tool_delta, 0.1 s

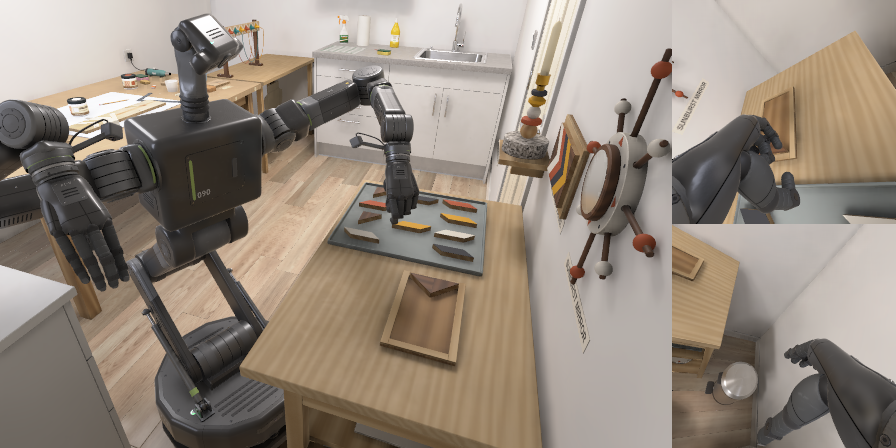R -359 405 534, 0 100 0, 71 0 -71, 96, tips 15 -12 123, 21 106 124, 4 106 125, -13 107 122, -28 104 102. L 150 529 887, 1 100 1, -6 -1 100, 21, tips 16 -22 106, 17 -72 108, 6 -44 74, -9 -40 66, -21 -39 59. Base. Camera 663, 1 53 85, 100 -2 0

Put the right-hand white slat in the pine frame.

R500500500 L495512498499498499501t500500500i500500500m500500500r500500500l500500500 B500500500
